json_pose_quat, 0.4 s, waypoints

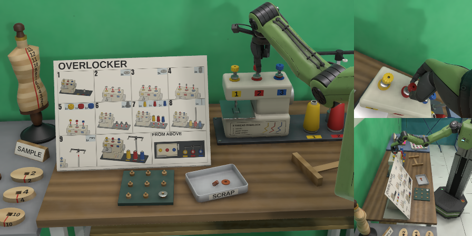R 601 -537 241, 0 0 -100, 44 -90 0, 9, tips 8 30 124, 17 62 125, 7 45 70, -10 42 62. Base. Camera -72 757 856, 54 -69 -48, -80 -60 -3
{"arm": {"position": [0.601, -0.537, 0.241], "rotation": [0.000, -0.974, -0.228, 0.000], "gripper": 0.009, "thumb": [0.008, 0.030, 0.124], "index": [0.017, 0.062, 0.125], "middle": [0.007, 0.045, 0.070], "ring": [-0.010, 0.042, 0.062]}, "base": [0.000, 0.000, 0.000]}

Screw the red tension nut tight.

{"arm": {"position": [0.600, -0.537, 0.242], "rotation": [0.000, -0.974, -0.225, 0.000], "gripper": 0.017, "thumb": [0.017, 0.024, 0.124], "index": [0.014, 0.069, 0.125], "middle": [0.007, 0.045, 0.069], "ring": [-0.010, 0.042, 0.061]}, "base": [0.000, 0.000, -0.001]}
